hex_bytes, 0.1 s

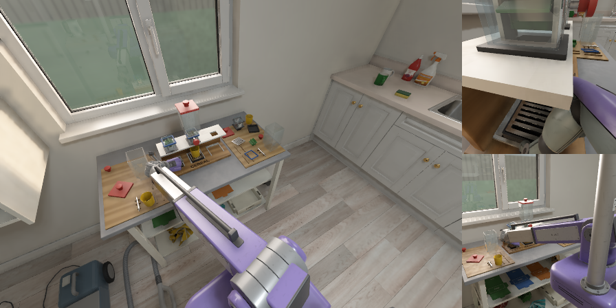R -340 837 754, -27 79 55, 89 -1 46, 44, tips 14 5 122, 16 95 121, 7 33 70, -8 29 64, -17 31 56. Base. Camera 874, 0 71 71, 100 0 0

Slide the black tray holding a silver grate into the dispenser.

7F17F980A800800800B1A800800800800800800800800800800800800800800800800800800
